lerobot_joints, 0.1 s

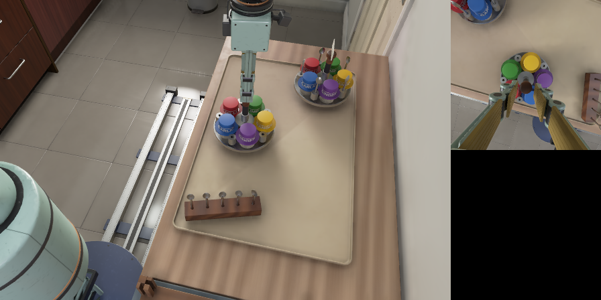R joints 46 31 115 -1 33 34, 492 -488 1014, 0 -1 -100, -98 -17 0, 38. Torso joints 156. Camera -180 -590 1684, 57 13 -81, 23 -97 0
{"j1.pos": 46.3, "j2.pos": 30.8, "j3.pos": 115.4, "j4.pos": -0.6, "j5.pos": 33.5, "j6.pos": 34.2, "grip.pos": 22, "t1.pos": 156.1}

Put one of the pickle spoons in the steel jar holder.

{"j1.pos": 47.1, "j2.pos": 28.7, "j3.pos": 114.8, "j4.pos": -0.1, "j5.pos": 36.7, "j6.pos": 33.1, "grip.pos": 14, "t1.pos": 156.2}
